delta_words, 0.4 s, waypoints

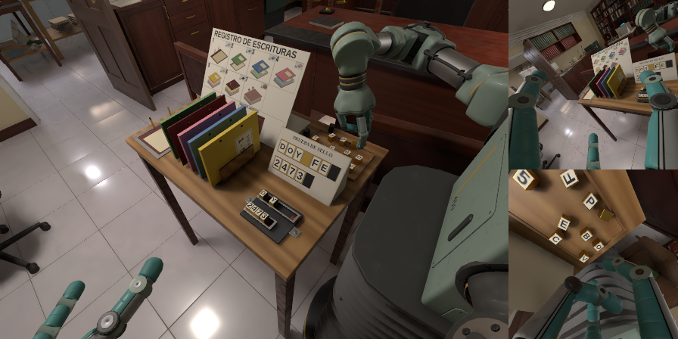R 238 458 513, 19 96 -22, 88 -26 -40, 36, tips 0 29 102, 21 12 147, -22 13 147. L -205 236 97, 6 7 100, 100 3 -7, 142, tips 0 82 147, 71 -41 147, -71 -41 147. Camera 1411, -6 73 68, 100 8 0

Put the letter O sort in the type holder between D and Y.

R right 18 down 56 away 10 cw 19 tipright 12 open 1i500500500m500500500 L right 0
